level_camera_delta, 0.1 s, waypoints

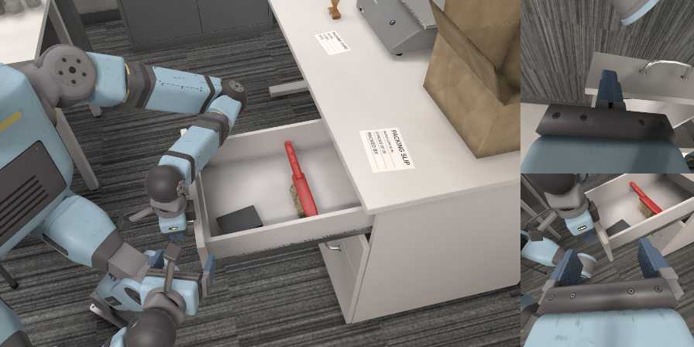R -181 733 419, 13 37 92, 99 -1 -14, 90. L -232 843 561, -3 100 -1, -19 0 98, 0. Camera 1001, -4 75 65, 100 5 0

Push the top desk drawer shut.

R500500500501500500500 L499525495
